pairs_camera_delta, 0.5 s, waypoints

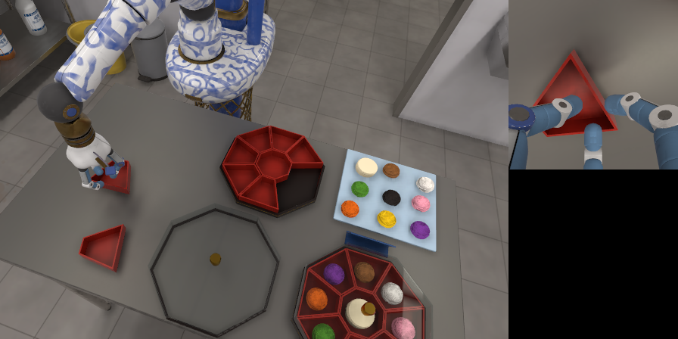R -382 16 799, -7 56 82, -95 22 -23, 25, tips 0 -20 146, 18 11 146, -17 10 146. Base. Camera 757, 7 -56 -83

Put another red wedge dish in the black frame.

position x=+1 y=+12 z=+15 rotation rx=-0.1 ry=+0.1 rz=+0.5 grip=+1 thumb thumb_x=+0 thumb_y=+1 thumb_z=+0 index index_x=-1 index_y=+0 index_z=+0 middle middle_x=+1 middle_y=+0 middle_z=+0 | base forward=+0 left=+0 turn_left=+0.0
